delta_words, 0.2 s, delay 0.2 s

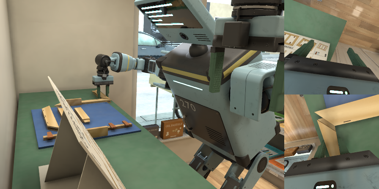R -214 372 1343, 0 100 1, -89 0 -46, 38. L 170 93 387, 0 100 0, 49 0 -87, 110. Base. Camera 388, 1 25 97, 100 -4 0

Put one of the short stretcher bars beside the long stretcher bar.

R right 7 near 14 close 10 L right 0
